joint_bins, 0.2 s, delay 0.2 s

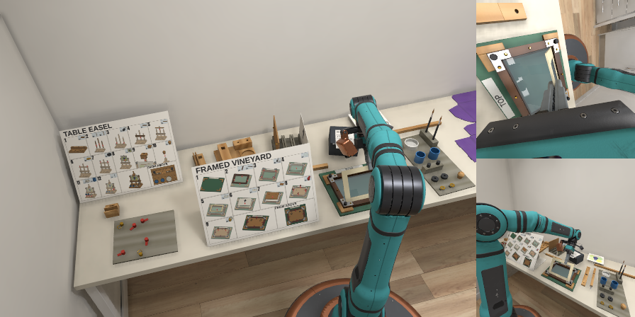R joints 18 -2 112 -11 102 -109, 467 -172 898, -57 -1 -82, -82 -3 57, 1. Base. Camera -475 451 2008, 70 -10 -70, -20 -98 -6

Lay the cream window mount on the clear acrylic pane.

128 128 128 128 128 128 0 128 128 128
